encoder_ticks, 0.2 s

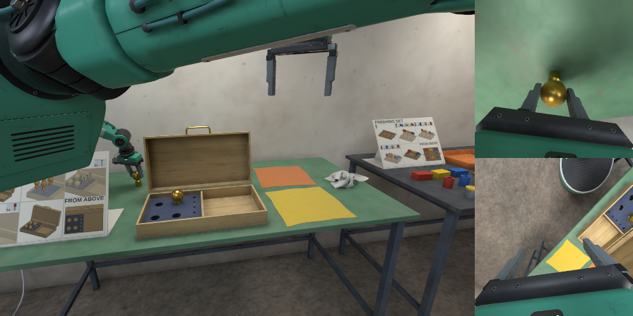R joints 149 83 -128 123 -73 104 -141, 406 -434 477, 0 0 -100, 0 100 0, 110. L joints 76 58 -114 92 63 -46 60, 591 415 63, 26 6 -97, -18 98 1, 48. Torso joints 784. Base. Camera -116 -583 494, 82 48 -30, 50 -87 -2
3745,2994,590,3443,1213,3230,447,110,2916,2707,749,3098,2765,1520,2735,48,784,0,0,2048

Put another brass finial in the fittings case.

3745,2994,590,3443,1213,3230,447,110,2916,2706,749,3098,2766,1519,2735,43,784,0,0,2048
